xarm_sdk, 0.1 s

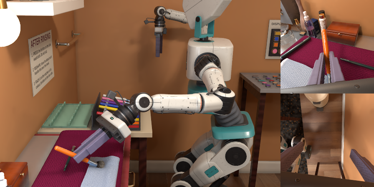R 338 -414 214, 0 0 -100, 0 -100 0, 128. L 433 836 109, 65 54 -53, 64 -77 0, 13. Base. Camera 94 1713 580, 16 -95 -28, -99 -17 1
right.set_servo_cartesian([338.5, -414.5, 213.9, 180.0, 0.0, 0.0])
right.set_gripper_position(850)
left.set_servo_cartesian([432.9, 835.9, 109.2, -179.7, -58.1, 39.3])
left.set_gripper_position(84)
base.move(0.0, 0.0, 0.0)

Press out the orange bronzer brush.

left.set_servo_cartesian([432.7, 835.9, 108.9, -179.8, -58.1, 39.4])
left.set_gripper_position(0)
